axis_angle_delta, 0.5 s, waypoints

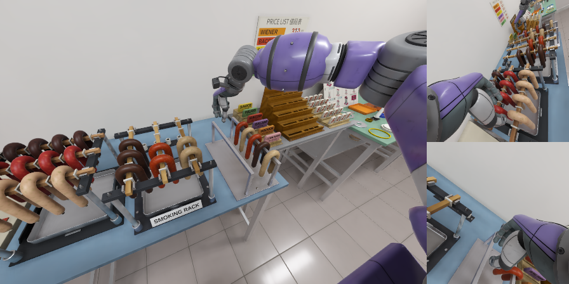R 618 -242 1025, -6 -1 -100, 100 3 -6, 30, tips 15 24 124, 24 69 125, 7 69 126, -10 40 66. L 507 404 1118, 0 0 -100, -71 71 0, 30, tips 15 -24 125, 24 -69 125, 6 -69 125, -10 -40 66. Base. Camera 169 -31 1311, 71 -28 -64, -37 -93 0

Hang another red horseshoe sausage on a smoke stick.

right position: 1.8 -11.7 -3.5; rotation: 0.09 -0.12 0.99 0.6; gripper: 3.0; thumb: 0.0 -0.1 0.0; index: 0.0 0.0 0.0; middle: 0.0 0.0 0.0; ring: 0.0 0.0 0.0
left position: 0.0 0.0 0.0; thumb: 0.0 0.0 0.0; index: 0.0 0.1 0.0; middle: 0.0 0.0 0.0; ring: 0.0 0.0 0.0
base: 0.0 0.0 0.0
